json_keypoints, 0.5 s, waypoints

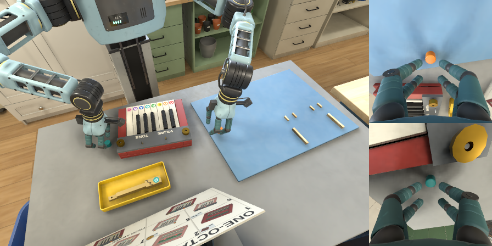R 419 -261 36, -10 -18 -98, 90 -44 -1, 31, tips 19 -24 131, 19 23 131, -19 24 131, -19 -23 131. L 564 116 45, -6 -20 -98, 96 -27 0, 30, tips 18 24 131, 19 -23 131, -19 -24 131, -19 23 131. Base. Camera 922 -153 630, -57 24 -79, 45 89 -5
{"right": {"points": [430.4, -239.8, 153.1, 396.1, -250.4, 35.8, 441.8, -272.5, 35.5], "thumb": [18.8, -23.7, 131.2], "index": [18.6, 23.3, 130.9], "middle": [-18.6, 23.7, 131.1], "ring": [-18.6, -23.0, 130.6]}, "left": {"points": [571.0, 140.3, 162.2, 588.6, 109.2, 44.9, 540.1, 122.8, 44.8], "thumb": [18.0, 23.6, 131.2], "index": [18.6, -23.0, 130.9], "middle": [-18.6, -23.9, 130.8], "ring": [-18.6, 23.2, 131.1]}, "base": [0.0, 0.0, 0.000]}

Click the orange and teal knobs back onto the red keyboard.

{"right": {"points": [430.1, -239.9, 141.2, 396.1, -250.4, 23.8, 441.8, -272.5, 23.5], "thumb": [18.6, -23.2, 130.8], "index": [18.6, 22.8, 130.9], "middle": [-18.6, 22.8, 130.4], "ring": [-18.6, -22.4, 130.4]}, "left": {"points": [570.8, 140.1, 148.2, 588.7, 109.1, 30.9, 540.0, 122.9, 30.8], "index": [18.6, -23.3, 131.0], "middle": [-18.6, -24.0, 130.8], "ring": [-18.6, 23.1, 131.1]}, "base": [-0.1, 0.0, 0.000]}
